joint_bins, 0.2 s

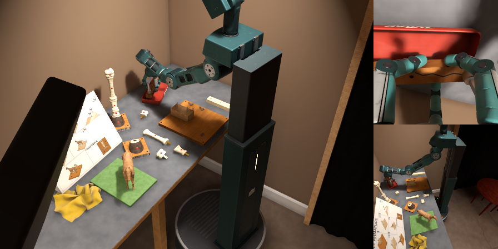R joints 3 48 52 -38 -96 -101, 618 -86 863, -2 4 -100, -5 100 4, 40, tips 0 -25 151, 22 13 150, -30 17 153. Torso joints 655. Base. Camera -883 1183 2252, 53 -54 -65, -72 -70 0

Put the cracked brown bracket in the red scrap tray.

135 125 128 132 134 132 44 128 128 128 128 128 128 128 128 128 128 128 128 128
